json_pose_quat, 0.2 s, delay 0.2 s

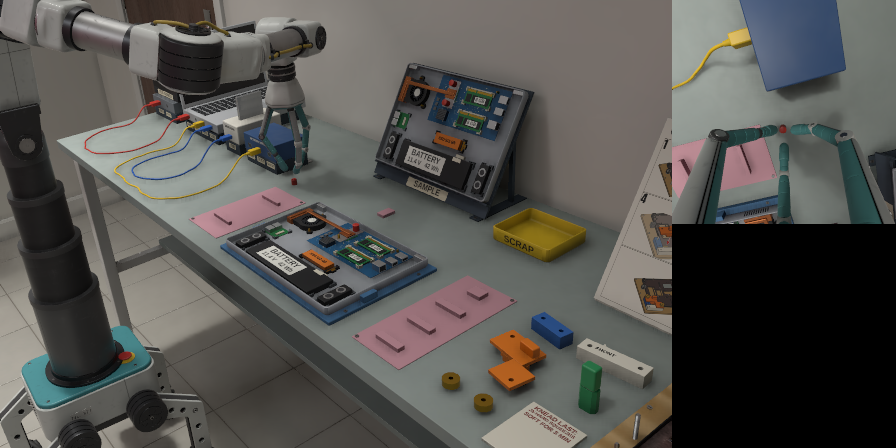R 498 -319 44, 0 0 -100, 75 -67 0, 24, tips 0 -18 199, 16 9 200, -16 9 200. Base. Camera -231 -1670 680, 46 76 -46, 83 -56 -8
{"arm": {"position": [0.498, -0.319, 0.044], "rotation": [0.001, 0.913, 0.408, 0.001], "gripper": 0.024, "thumb": [0.000, -0.018, 0.199], "index": [0.016, 0.009, 0.200], "middle": [-0.016, 0.009, 0.200]}, "base": [0.000, 0.000, 0.000]}

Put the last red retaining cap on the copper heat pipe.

{"arm": {"position": [0.496, -0.320, 0.039], "rotation": [0.001, 0.913, 0.407, -0.002], "index": [0.015, 0.009, 0.199], "middle": [-0.015, 0.009, 0.200]}}
